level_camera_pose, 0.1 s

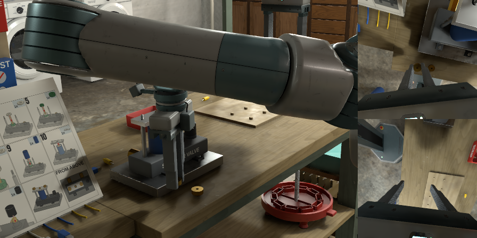R 288 298 1411, 0 100 0, -73 0 68, 90. L -28 477 984, 0 100 1, 37 -1 93, 25. Base. Camera 538, -1 32 95, 100 4 0
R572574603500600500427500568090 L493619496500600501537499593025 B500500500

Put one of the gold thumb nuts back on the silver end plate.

L489603502500600500499500600000
